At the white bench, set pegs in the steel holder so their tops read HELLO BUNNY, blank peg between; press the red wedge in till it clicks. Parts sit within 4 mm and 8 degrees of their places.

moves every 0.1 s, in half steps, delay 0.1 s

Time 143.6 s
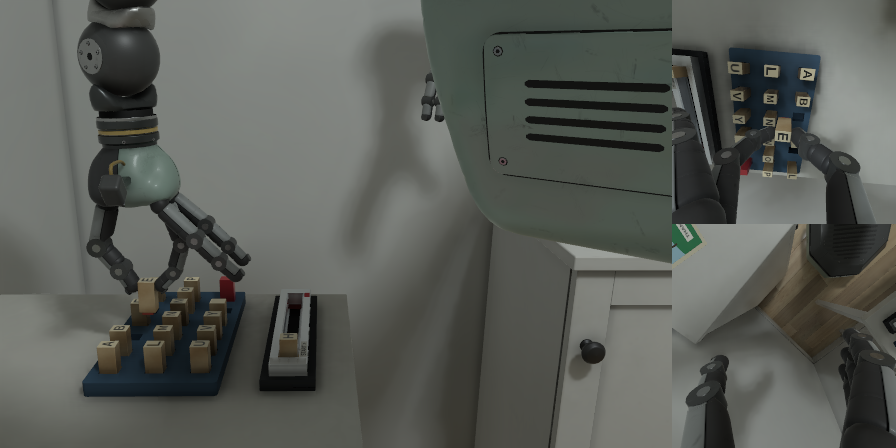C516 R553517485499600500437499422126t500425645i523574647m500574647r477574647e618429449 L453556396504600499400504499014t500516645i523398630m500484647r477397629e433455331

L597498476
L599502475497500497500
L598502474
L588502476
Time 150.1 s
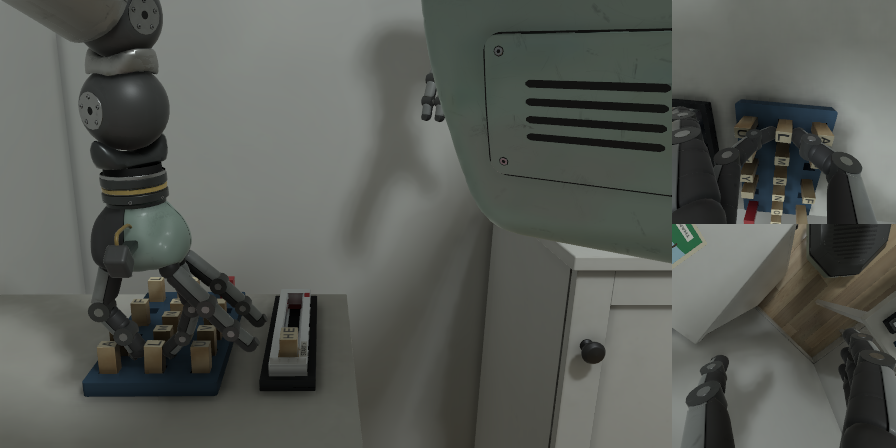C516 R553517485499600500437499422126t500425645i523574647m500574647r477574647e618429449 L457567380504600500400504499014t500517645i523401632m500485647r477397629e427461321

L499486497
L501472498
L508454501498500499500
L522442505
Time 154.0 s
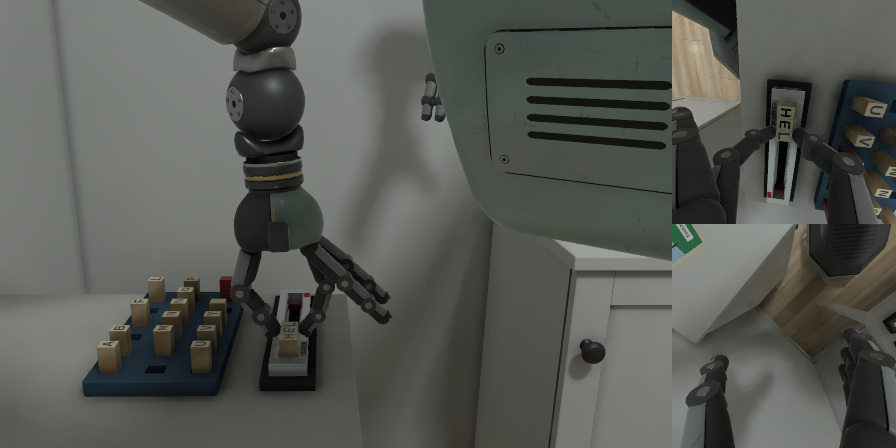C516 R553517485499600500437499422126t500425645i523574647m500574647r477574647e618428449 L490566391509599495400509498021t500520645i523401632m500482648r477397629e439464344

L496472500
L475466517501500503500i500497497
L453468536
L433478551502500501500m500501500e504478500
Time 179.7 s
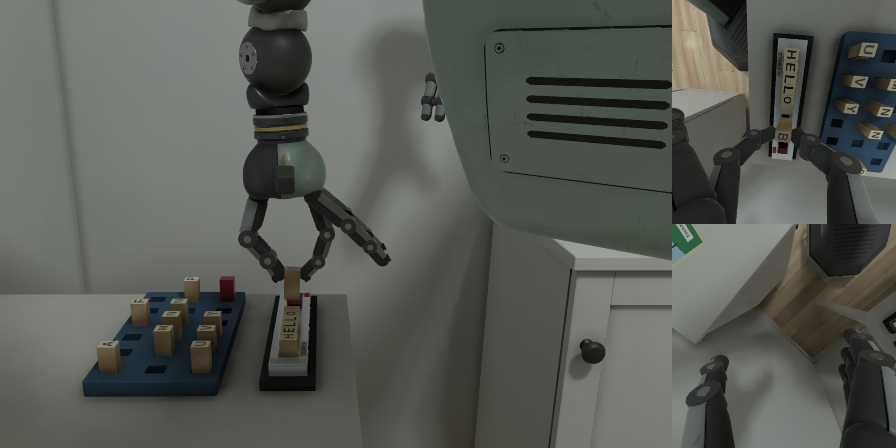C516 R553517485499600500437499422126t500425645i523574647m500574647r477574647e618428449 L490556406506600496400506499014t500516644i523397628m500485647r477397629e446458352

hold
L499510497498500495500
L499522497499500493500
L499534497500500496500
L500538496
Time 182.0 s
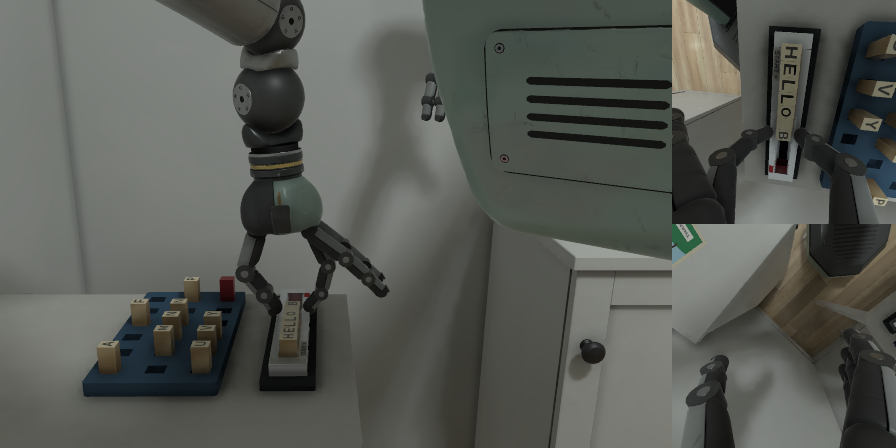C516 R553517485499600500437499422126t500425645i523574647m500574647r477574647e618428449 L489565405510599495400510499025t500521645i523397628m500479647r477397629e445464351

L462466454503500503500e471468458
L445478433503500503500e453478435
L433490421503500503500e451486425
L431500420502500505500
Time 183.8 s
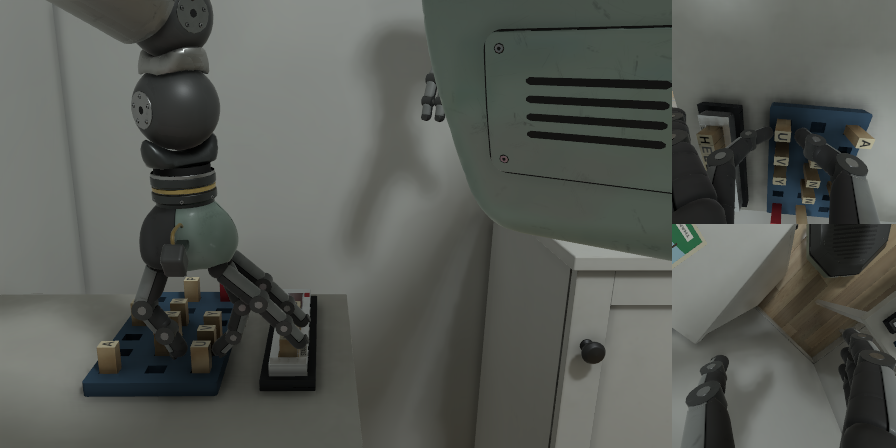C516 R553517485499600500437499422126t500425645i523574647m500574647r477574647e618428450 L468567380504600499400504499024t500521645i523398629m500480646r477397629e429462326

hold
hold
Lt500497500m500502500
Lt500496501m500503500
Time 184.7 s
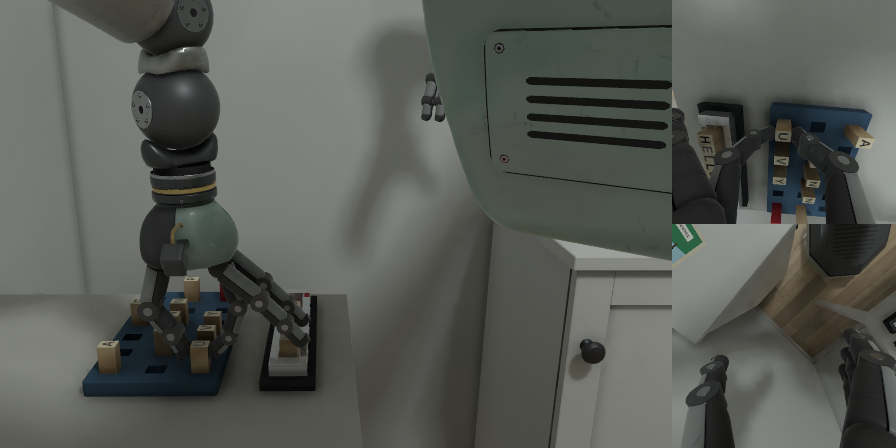C516 R553517485499600500437499422126t500425645i523574647m500574647r477574647e618428450 L468567380504600499400504499014t500516646i523397628m500484648r477397629e429462326

hold
L501488498
L503472499
L506452505498500499500
L514442517499500497500e514462513
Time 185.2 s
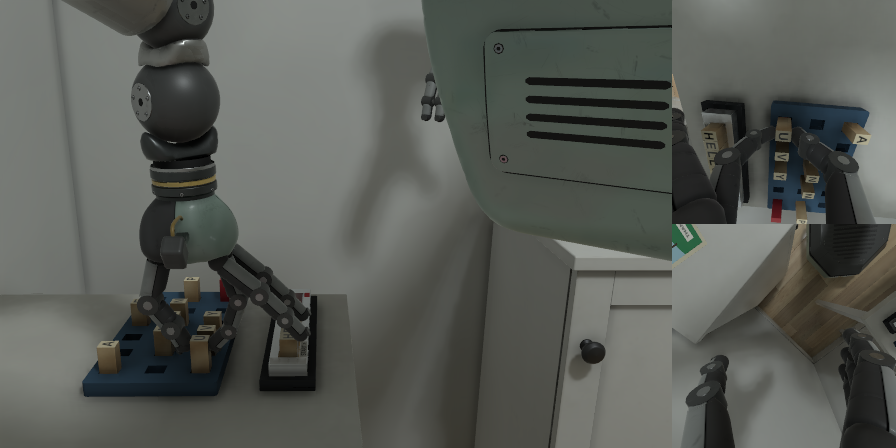C516 R553517485499600500437499422126t500425645i523574647m500574647r477574647e618428450 L468563381504600499400504499014t500516646i523397628m500484648r477397629e429459326

L534456542497500497500
L552476565497500497500
L561492578497500497500
L559500578
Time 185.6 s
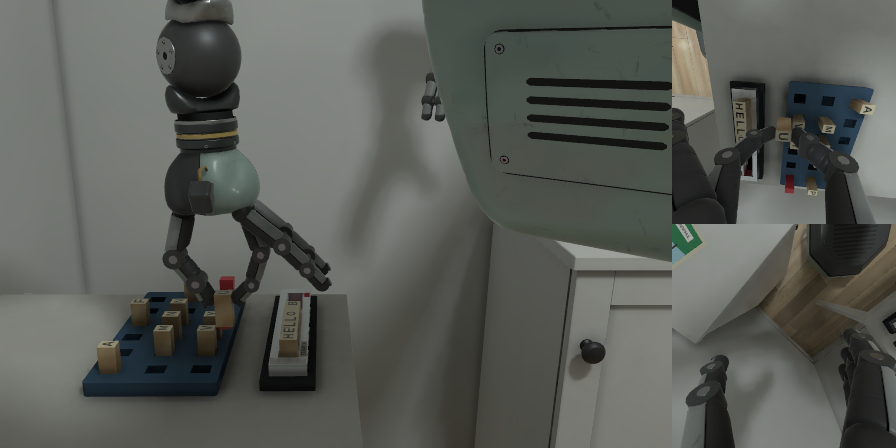C516 R553517485499600500437500422126t500425645i523574647m500574647r477574647e618428449 L475556389506600497400506499014t500516646i523397628m500484648r477397629e434456334

L554504569499500497500
L548502559499500497500
L536500543499500497500e539502544
L522500525
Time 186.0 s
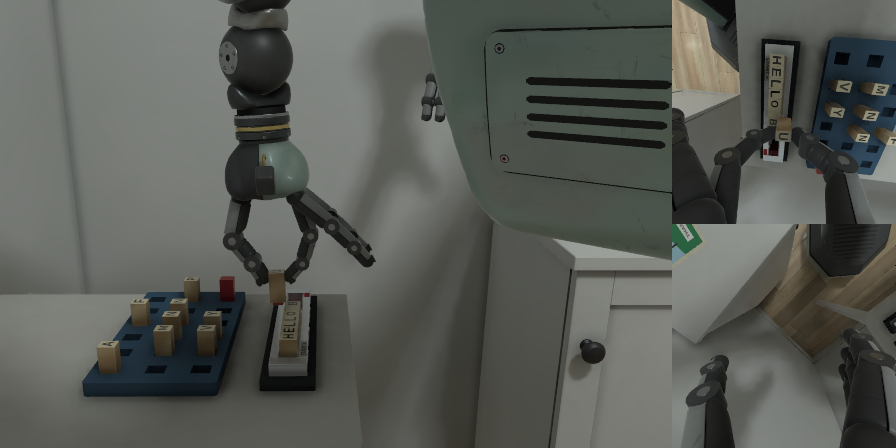C516 R553517485499600500437500422126t500425645i523574647m500574647r477574647e618428449 L487556407508600495400508499014t500516646i523397628m500484648r477397629e447458352

L511498509
L504498502
hold
hold
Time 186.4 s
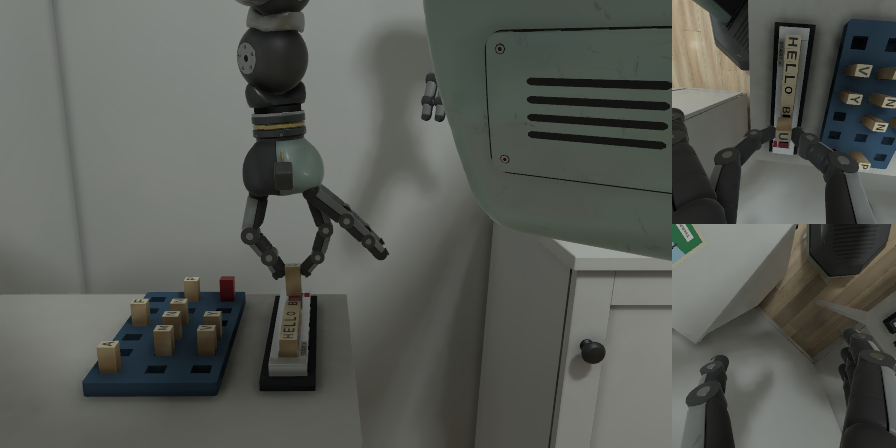C516 R553517485499600500437500422126t500425645i523574647m500574647r477574647e617428449 L489556409508600495400508499014t500516646i523397628m500484648r477397629e448458353

hold
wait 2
L500508496500500504500
L502518496500502509500
L502532495
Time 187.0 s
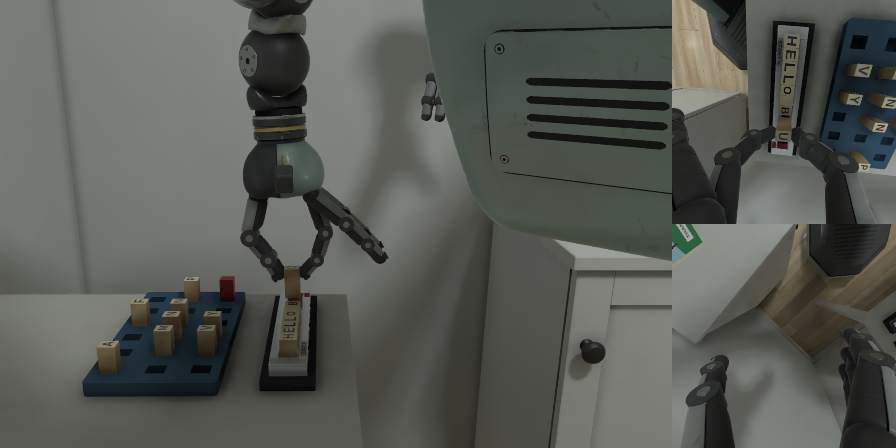C516 R553517485499600500437500422126t500425645i523574647m500574647r477574647e618428449 L489558409505600495400505499014t500516646i523397628m500484648r477397629e449459355

L501538494498500504500
L501534494
L501522494
L499512493
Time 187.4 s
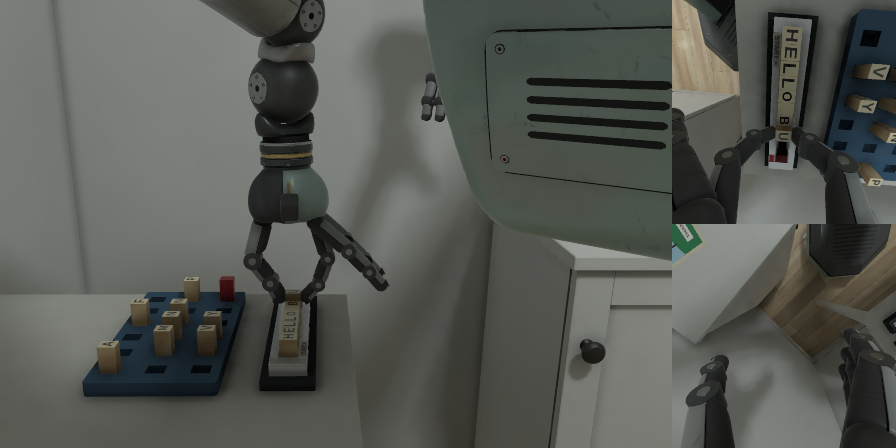C516 R553517485499600500437499422126t500425645i523574647m500574647r477574647e618428449 L489565408503600494400503499014t500516646i523397628m500484648r477397629e450463356

L500506496
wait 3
Lt500500499m500501499
Lt500499500m500501500
Lt500501500m500499500
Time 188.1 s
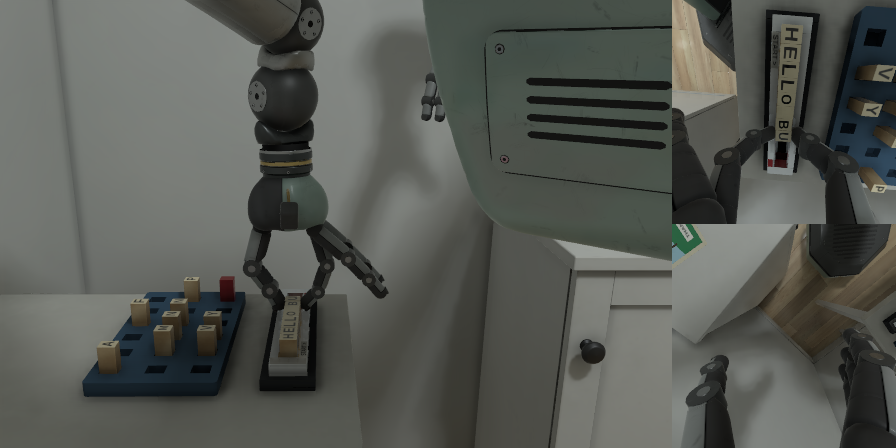C516 R553517485499600500437499422126t500425645i523574647m500574647r477574647e618428449 L489566408503600494400503499015t500517646i523397628m500484648r477397629e450463357

hold
Lt500501500m500499500
Lt500502500m500499500
Lt500505500m500495500
L500496496t500506499m500495499
L500484496503500499500t500504499i500501501m500497499
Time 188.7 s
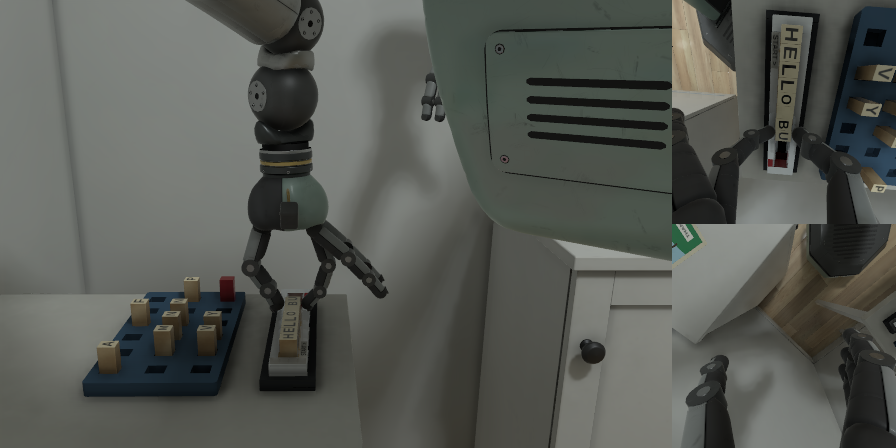C516 R553517485499600500437499422126t500425645i523574647m500574647r477574647e618428449 L489566408503600494400503499024t500521646i523397628m500480648r477397629e450463356

L495472498
L470466497m500501499
L441466495502500501500
L414478496
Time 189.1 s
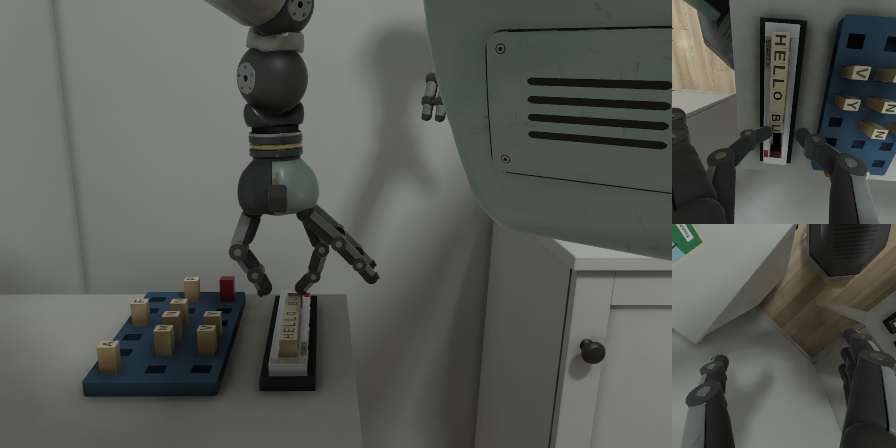C516 R554517485499600500437499422126t500425645i523574647m500574647r477574647e618428449 L483560408504600496400504499026t500523645i523397629m500479646r477397629e446459352

L397492495504500500500
L392500495e471492463
L403506495
L432522495504500502500
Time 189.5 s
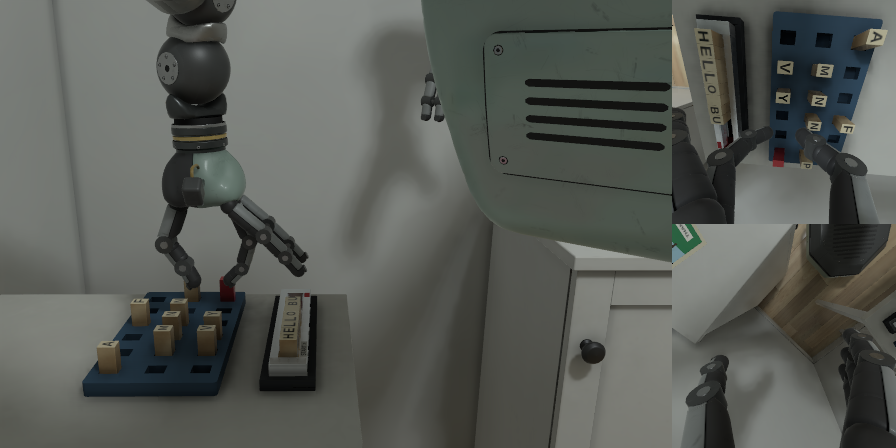C516 R553517485499600500437500422126t500425645i523574647m500574647r477574647e618429449 L461560408504600498400504499025t500523645i523398629m500480646r477397629e440457344

L460538495
L484536497
L495524498
L501512498
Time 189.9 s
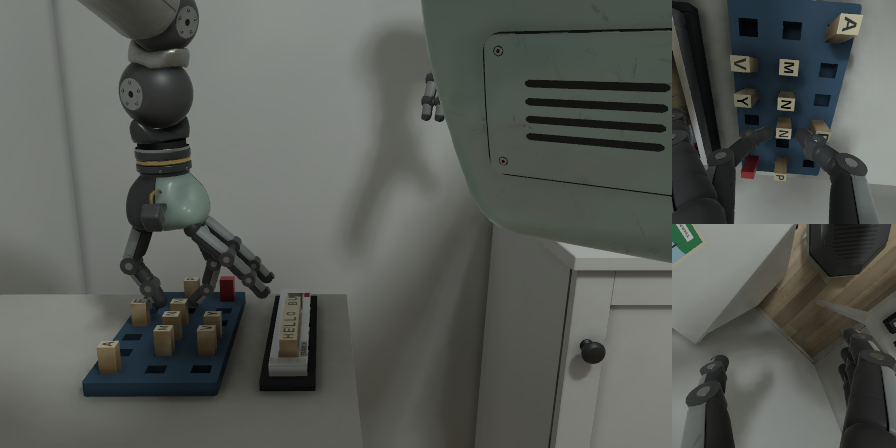C516 R553517485499600500437499422126t500425645i523574647m500574647r477574647e618429449 L456567407504600499400504499026t500523645i523398629m500480646r477397629e438462343

hold
hold
hold
hold
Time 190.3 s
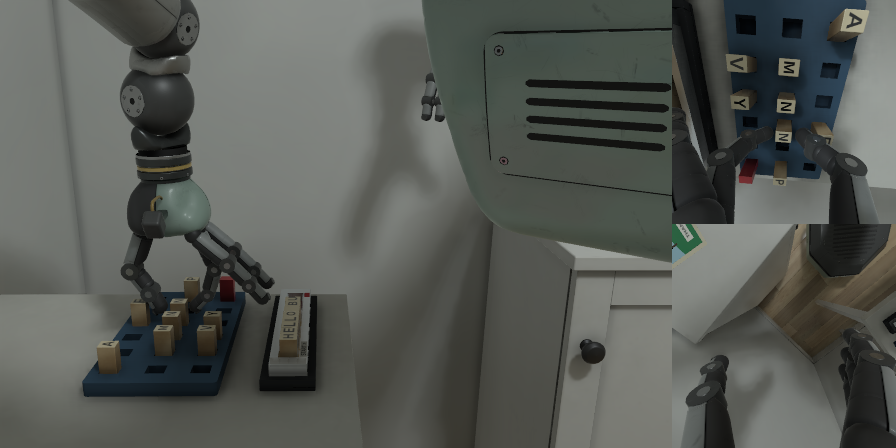C516 R553517485499600500437499422126t500425645i523574647m500574647r477574647e618429449 L456568407503600499400503499026t500523645i523398629m500480646r477397629e438462343

Lt500494499i500499499m500506500
hold
hold
hold
Lt500497500
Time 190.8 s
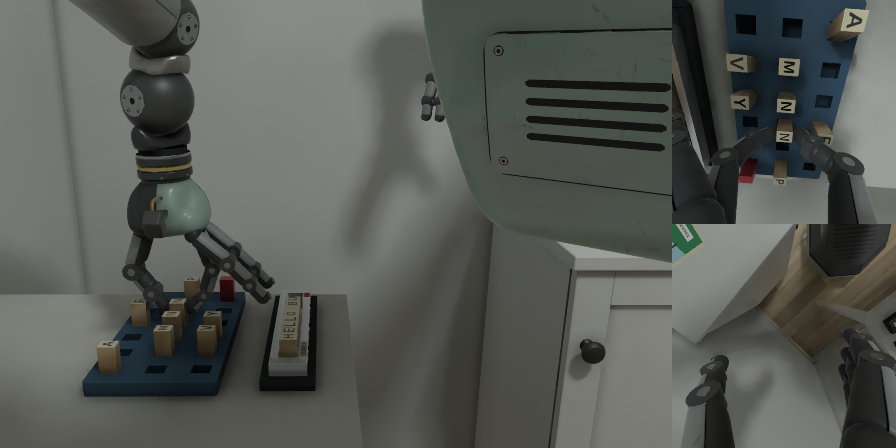C516 R553517485499600500437499422126t500425645i523574647m500574647r477574647e618429449 L456567407503600499400503499017t500518645i523397628m500484647r477397629e438462343

Lt500495500m500503500
Lt500494500m500504500
Lt500494500m500505500
Lt500494500m500507499
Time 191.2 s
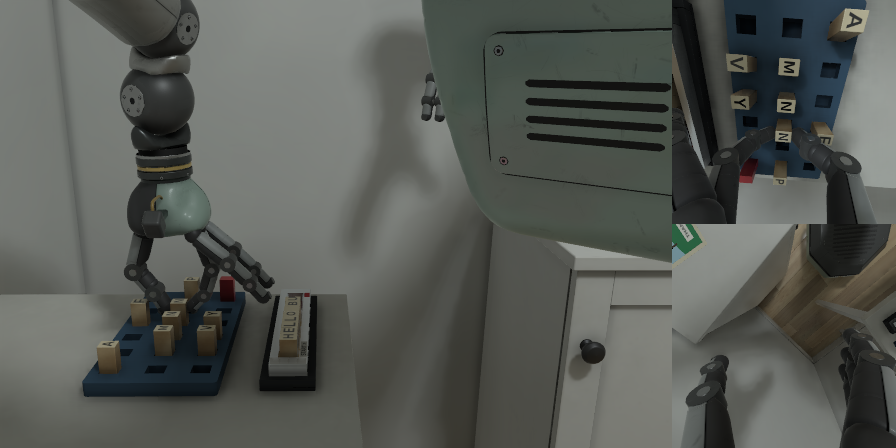C516 R553517485499600500437499422126t500425645i523574647m500574647r477574647e618429449 L456567407503600499400503499015t500516645i523397628m500484648r477397629e438462343

Lt500496499m500509497
hold
hold
L502488496
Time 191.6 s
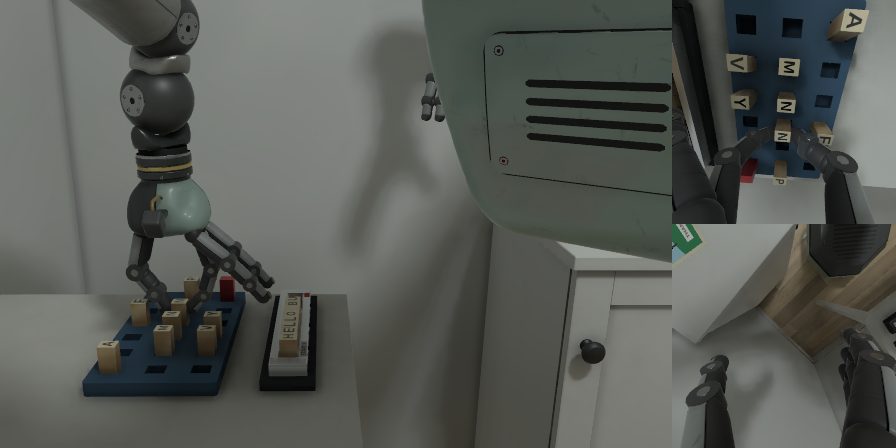C516 R553517485499600500437499422126t500425645i523574647m500574647r477574647e618429449 L456567407503600499400503499014t500515646i523397628m500484648r477397629e438462343

L502474496
L507452499
L521442498498500499500
L550454505496500498500
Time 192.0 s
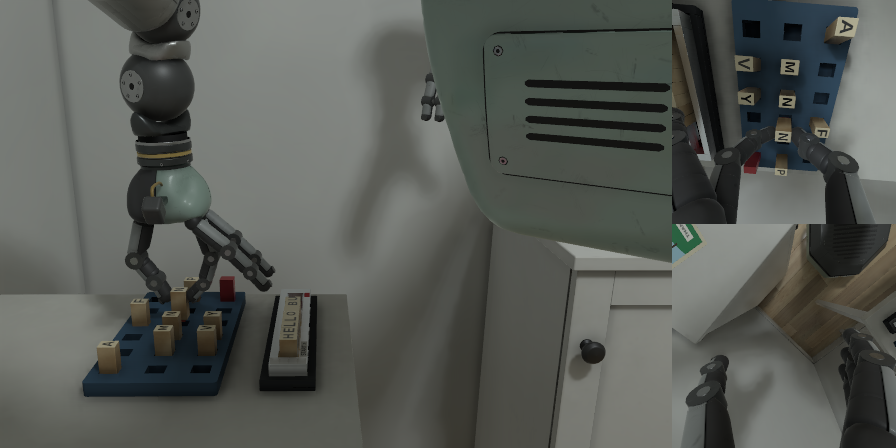C516 R553517485499600500437500422126t500425645i523574647m500574647r477574647e618429449 L457560407503600499400503499014t500516646i523397628m500484648r477397629e439457342

L581476510e530488536
L597492513496500498500e534498542
L595500513497500497500e538506546
L588504509
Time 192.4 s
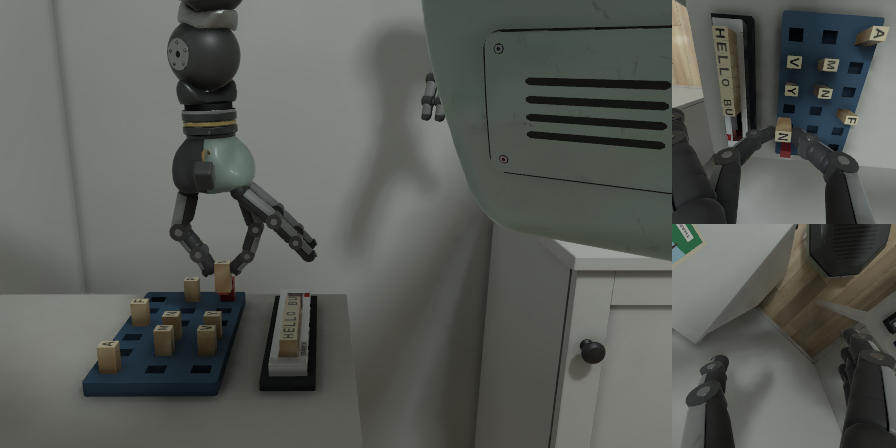C516 R554517485499600500437499422126t500425645i523574647m500574647r477574647e618428449 L474556410505600497400505499014t500516646i523397628m500484648r477397629e445456350

L575502508499500497500
L553500504
L534500502
L516500499
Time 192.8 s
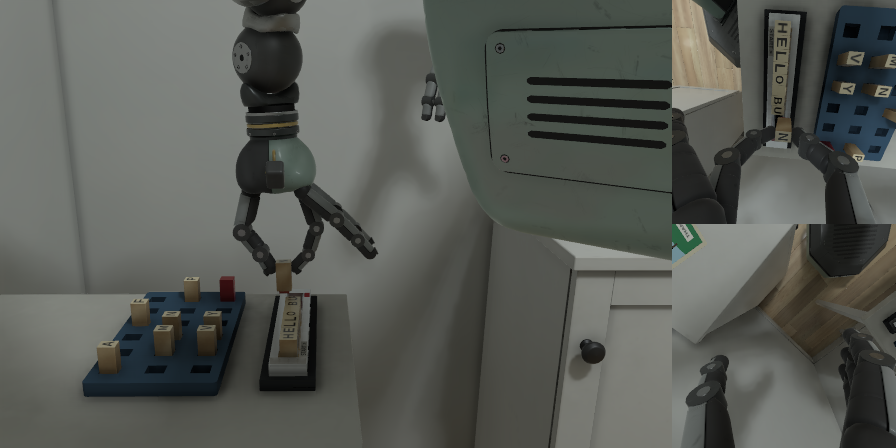C516 R553517485499600500437499422126t500425645i523574647m500574647r477574647e617428449 L488557412506600496400506499014t500516646i523397628m500484648r477397629e450458356

hold
hold
hold
hold
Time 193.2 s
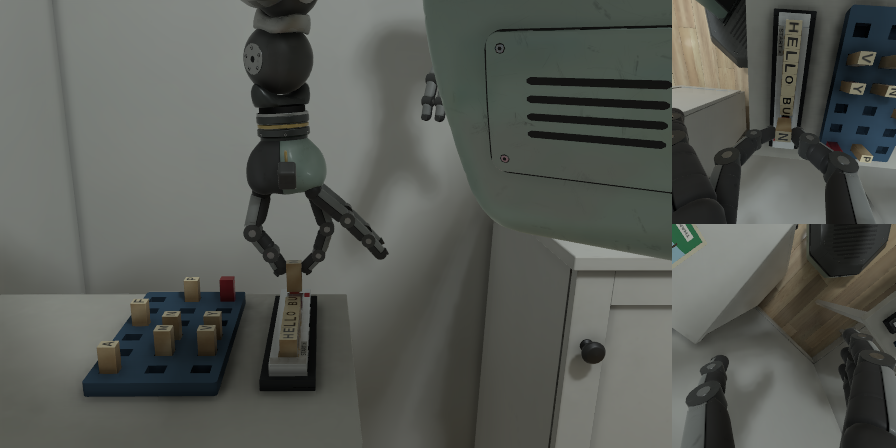C516 R553517485499600500437500422126t500425645i523574647m500574647r477574647e617428449 L489557412506600496400506499014t500516646i523397628m500484648r477397629e451458356

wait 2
L500508500498500504500
L500518500498500505500
L501530498
L500538496
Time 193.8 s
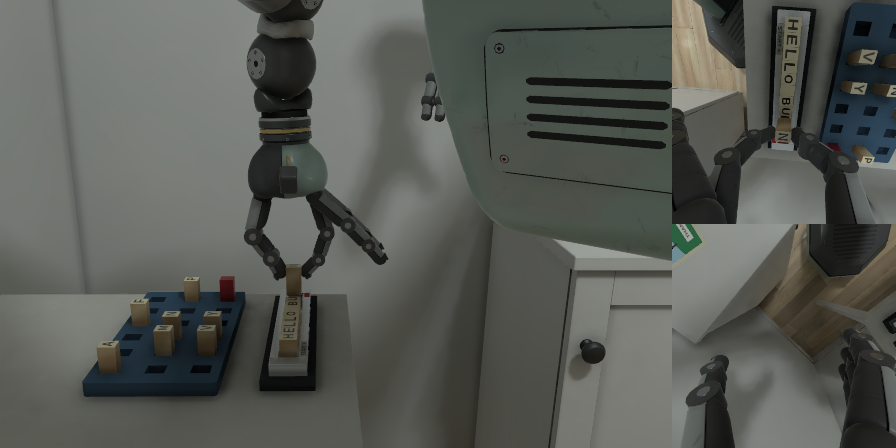C516 R553517485499600500437499422126t500425645i523574647m500574647r477574647e618428449 L489559413504600494400504499014t500516646i523397628m500484648r477397629e452460358

L501534492
L500522491
L501512494
L500506496
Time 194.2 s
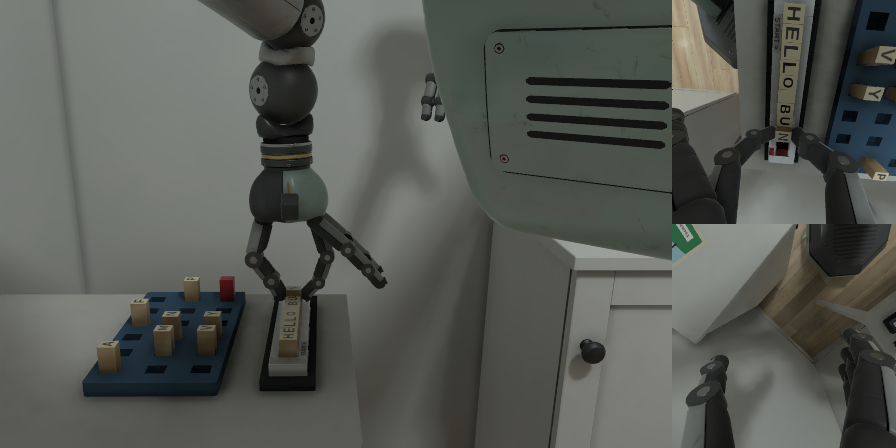C516 R553517485499600500437500422126t500425645i523574647m500574647r477574647e618428449 L489566412504600494400504499014t500516646i523397628m500484648r477397629e452464358

hold
hold
hold
hold
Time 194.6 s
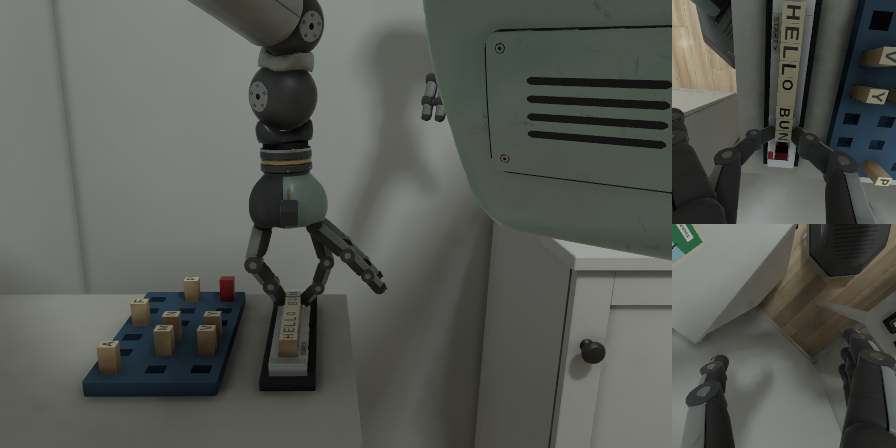C516 R553517485499600500437499422126t500425645i523574647m500574647r477574647e618428449 L489567412504600494400504499014t500516646i523397628m500484648r477397629e452464358

L501498498
hold
Lt500500499m500501499
Lt500499500m500501500
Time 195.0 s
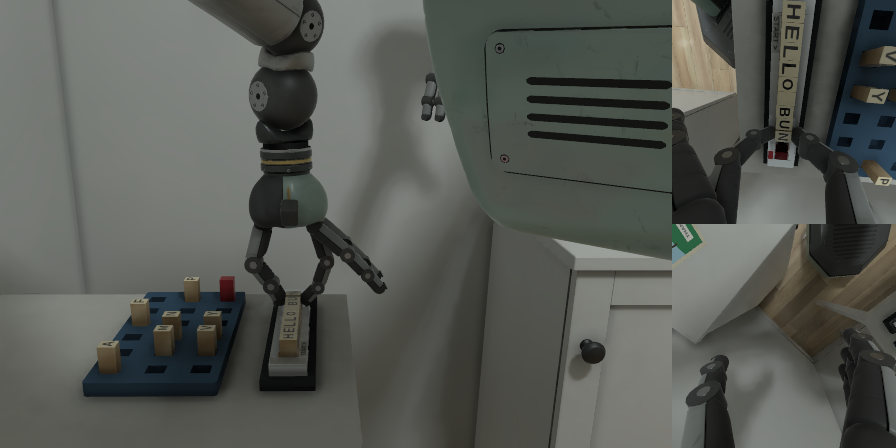C516 R553517485499600500437499422126t500425645i523574647m500574647r477574647e618428449 L489567412504600495400504499015t500516646i523397628m500484648r477397629e452464358

Lt500501500m500499500
hold
Lt500501500m500499500
Lt500502500m500499500
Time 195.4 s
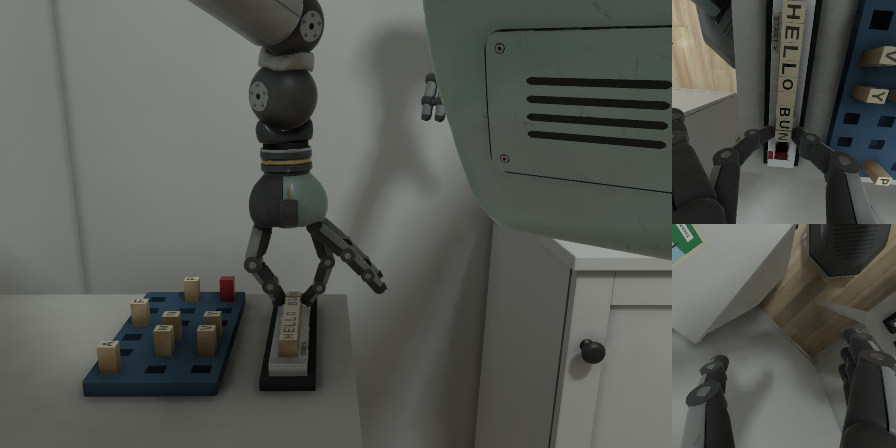C516 R553517485499600500437499422126t500425645i523574647m500574647r477574647e618428449 L489567412504600495400504499017t500517646i523397628m500483648r477397629e452464358

Lt500505500m500495500
Lt500506499m500495499
L499490497t500504499i500501501m500497499
L500476496m500500499
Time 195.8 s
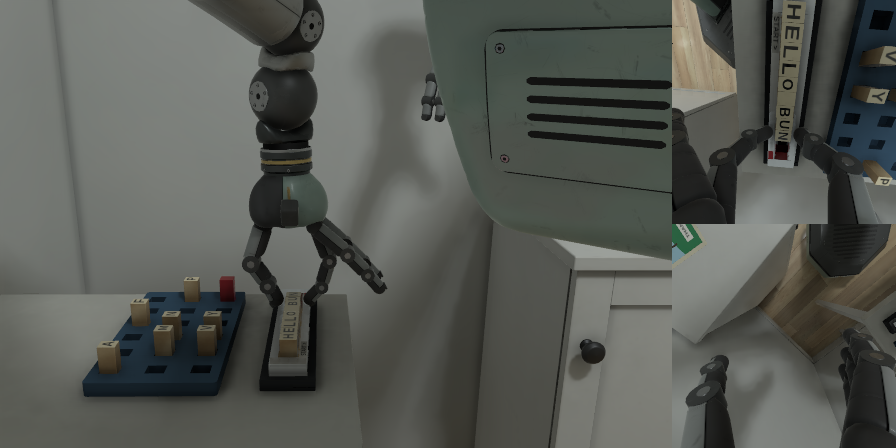C516 R553517485499600500437499422126t500425645i523574647m500574647r477574647e618428449 L489566412504600495400504499026t500522646i523397628m500478647r477397629e452463358

L484466491502500501500
L455464477
L425474466502500501500
L405486459504500500500e449480439
